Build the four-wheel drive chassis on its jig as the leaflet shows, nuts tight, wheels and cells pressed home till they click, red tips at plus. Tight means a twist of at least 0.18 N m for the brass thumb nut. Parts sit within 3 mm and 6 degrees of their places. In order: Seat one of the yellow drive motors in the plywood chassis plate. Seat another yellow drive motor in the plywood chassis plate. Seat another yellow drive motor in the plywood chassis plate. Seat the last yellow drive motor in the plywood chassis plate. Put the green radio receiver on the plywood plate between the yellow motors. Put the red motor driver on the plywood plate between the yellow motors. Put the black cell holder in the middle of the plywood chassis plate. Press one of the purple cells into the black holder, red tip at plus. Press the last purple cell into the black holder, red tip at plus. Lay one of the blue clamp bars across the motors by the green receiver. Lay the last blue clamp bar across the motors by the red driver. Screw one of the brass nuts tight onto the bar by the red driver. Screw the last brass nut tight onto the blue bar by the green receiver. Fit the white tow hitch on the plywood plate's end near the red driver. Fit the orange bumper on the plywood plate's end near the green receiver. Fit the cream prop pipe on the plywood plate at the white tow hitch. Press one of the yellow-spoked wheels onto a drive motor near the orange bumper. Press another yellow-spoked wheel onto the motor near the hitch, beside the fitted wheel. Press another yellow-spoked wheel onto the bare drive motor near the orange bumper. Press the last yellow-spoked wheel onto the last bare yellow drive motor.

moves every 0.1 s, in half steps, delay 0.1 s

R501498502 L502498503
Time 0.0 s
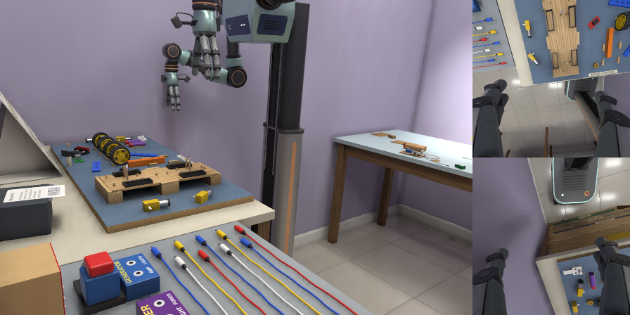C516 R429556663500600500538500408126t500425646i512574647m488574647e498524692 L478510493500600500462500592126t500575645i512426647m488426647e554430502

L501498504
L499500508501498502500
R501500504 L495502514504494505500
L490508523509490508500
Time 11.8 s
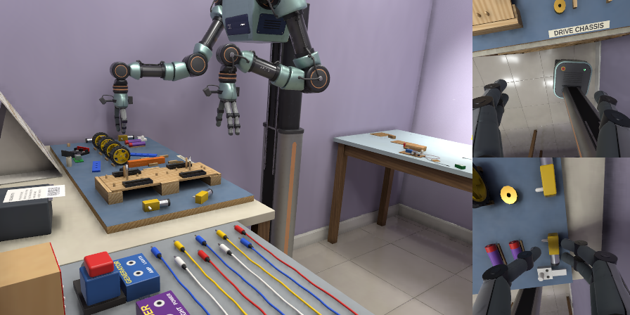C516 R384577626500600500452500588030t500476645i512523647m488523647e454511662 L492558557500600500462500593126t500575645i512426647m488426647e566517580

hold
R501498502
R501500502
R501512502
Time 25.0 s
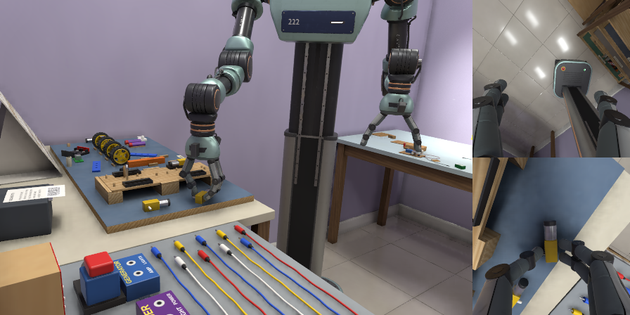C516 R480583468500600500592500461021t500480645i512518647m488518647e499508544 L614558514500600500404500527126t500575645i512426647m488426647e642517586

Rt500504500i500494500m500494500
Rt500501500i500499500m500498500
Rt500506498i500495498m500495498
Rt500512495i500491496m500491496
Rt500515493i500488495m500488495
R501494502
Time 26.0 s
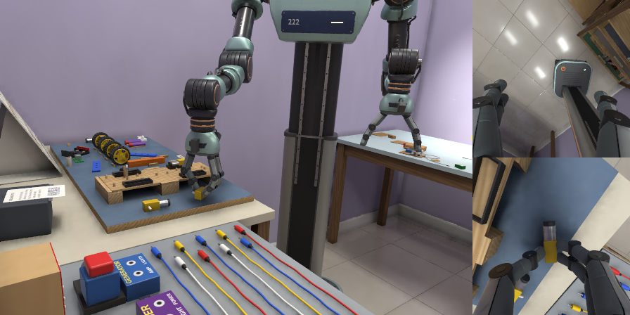C516 R480579468500600500592500461014t500483645i512514647m488514647e499508545 L614558513500600500404500527126t500575645i512426647m488426647e642517586

R480416510500506500500
R459426518500512500500
R430454527500520500500
R406482538500526500500
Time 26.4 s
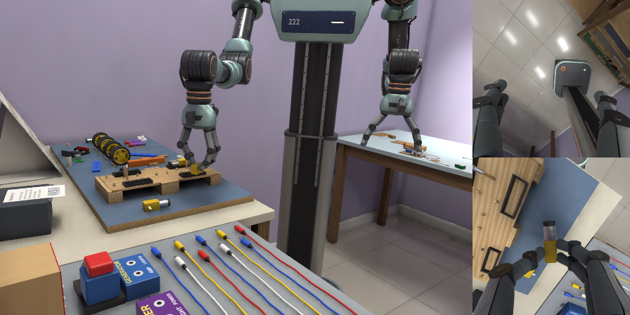C516 R476563470500600500590500457014t500483645i512514647m488514647e497509547 L615558513500600500404500527126t500575645i512426647m488426647e642517586

R392496543502530499500
R392498543502532499500
R391498542500532500500
R394498542498532501500
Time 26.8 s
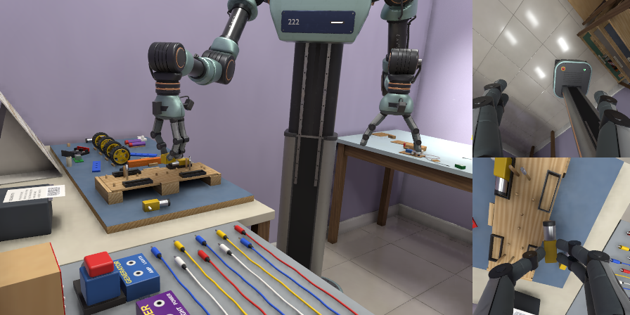C516 R455561477501600500580500439014t500483645i512514647m488514647e482508552 L614558513500600500404500527126t500575645i512426647m488426647e642517586

R398498541500530500500
R398500541500530500500
R414512535498526501500
R433526528500520503500
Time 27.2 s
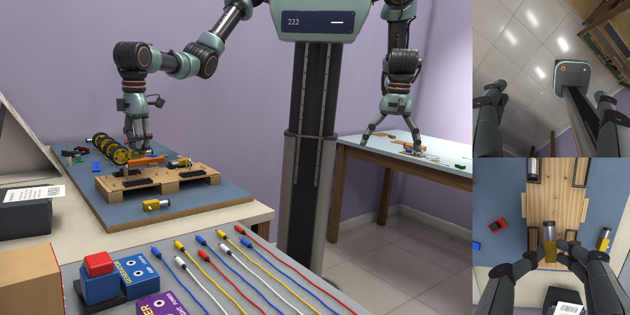C516 R433561486501600500564500423014t500483645i512514647m488514647e468504557 L614558514500600500404500527126t500575645i512426647m488426647e642517586

R465538516501512502500
R488540507
R503524500
R504506502
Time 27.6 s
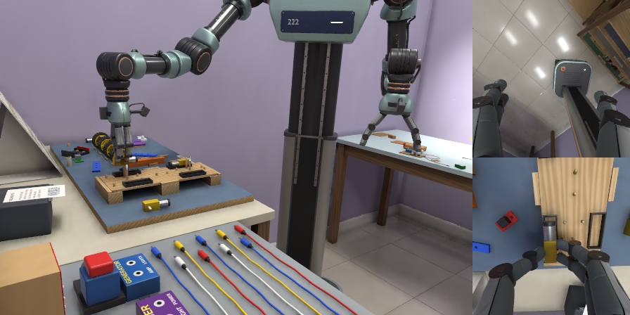C516 R423569489500600500556500417014t500483645i512514647m488514647e464501557 L614557514500600500404500527126t500575645i512426647m488426647e642517586

hold
hold
R502510503
R505522504503500500500
